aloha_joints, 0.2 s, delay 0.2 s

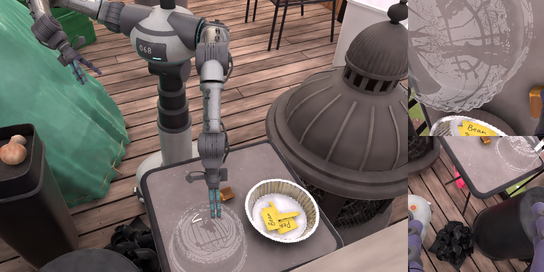R joints 138 53 50 114 -29 -45 10, 315 -87 1004, 8 73 -67, 91 21 34, 83, tips 0 -50 96, 8 49 97, -8 49 97. L joints 112 18 -10 62 -1 -30 10, 462 359 815, 30 16 -94, -82 -45 -34, 83, tips 0 57 92, 8 -57 93, -8 -56 93. Torso joints 256. Camera 909 515 1539, -65 -27 -71, -38 92 1
[1.960, 0.312, -0.173, 1.079, -0.019, -0.518, 0.171, 1.00, 0.000, 0.057, 0.092, 0.008, -0.057, 0.093, -0.008, -0.056, 0.093, 2.402, 0.934, 0.878, 1.997, -0.512, -0.783, 0.180, 1.00, 0.000, -0.050, 0.096, 0.008, 0.049, 0.097, -0.008, 0.049, 0.097, 0.256]

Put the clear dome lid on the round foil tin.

[1.871, 0.323, -0.150, 1.046, -0.011, -0.466, 0.167, 1.00, 0.000, 0.057, 0.092, 0.008, -0.056, 0.093, -0.008, -0.056, 0.093, 2.402, 0.934, 0.878, 1.997, -0.512, -0.783, 0.180, 1.00, 0.000, -0.050, 0.096, 0.008, 0.049, 0.097, -0.008, 0.049, 0.097, 0.256]
